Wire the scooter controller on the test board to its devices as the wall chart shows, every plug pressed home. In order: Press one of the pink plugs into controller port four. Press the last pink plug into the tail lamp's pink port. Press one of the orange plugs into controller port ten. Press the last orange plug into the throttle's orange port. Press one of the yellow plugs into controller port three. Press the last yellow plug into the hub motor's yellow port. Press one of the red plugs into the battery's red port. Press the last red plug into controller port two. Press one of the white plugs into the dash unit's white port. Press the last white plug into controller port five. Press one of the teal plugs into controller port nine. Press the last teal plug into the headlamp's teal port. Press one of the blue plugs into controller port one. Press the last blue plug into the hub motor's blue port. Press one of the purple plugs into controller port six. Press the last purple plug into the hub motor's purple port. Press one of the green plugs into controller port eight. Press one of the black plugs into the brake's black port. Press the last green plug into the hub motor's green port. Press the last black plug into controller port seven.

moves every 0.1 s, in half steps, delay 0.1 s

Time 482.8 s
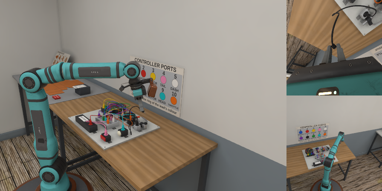C519 R501617538521598501486502599016

R463382574491380522500
R450376585492380516500
R430378600493380510500
R413382610494380506500
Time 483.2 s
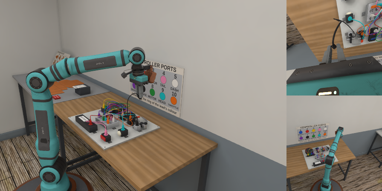C519 R496601548506600504431501572016

R396402614494380505500
R388422612489382506500
R379452603480384505500
R379480593472388501500
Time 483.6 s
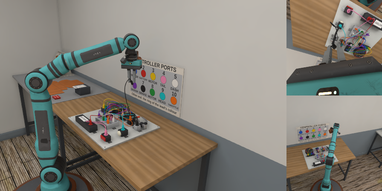C519 R481584567501600501401501510016

R380506580466396495500
R383522567461406489500
R393534555463418484500
R403542547465426480500
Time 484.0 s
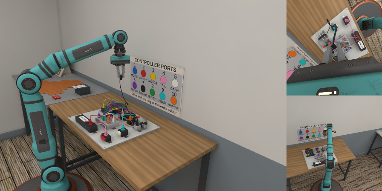C519 R463585579508599485409501458016

R418542540472436480500
R431540531476446482500
R453528521486462486500
hold
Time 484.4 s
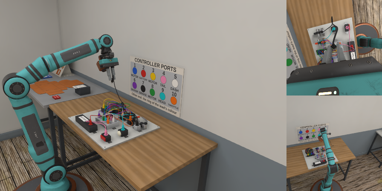C519 R452591584523594475426500432016

R487506504497490497500
hold
hold
hold
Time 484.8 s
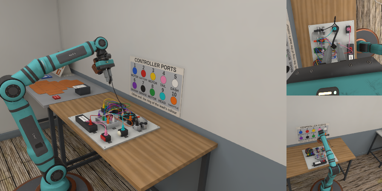C519 R449593586528592475433500425016

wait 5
R494506500500496500500
R486514502499492499500
R470532508499478496500
R452550515496462493500
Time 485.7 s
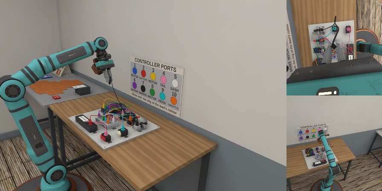C519 R448594586529592475435500424016

R434572524495436488500
R420590530495416486500
R414606533495400484500
R417618536498390481500
